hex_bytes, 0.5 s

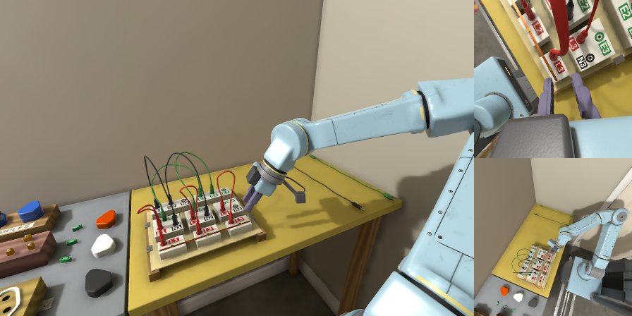R 17 327 443, -53 85 -4, -8 0 100, 27. Camera 426, -2 41 91, 100 4 0

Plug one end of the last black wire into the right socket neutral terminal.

58A8B963D6E248DA99A16
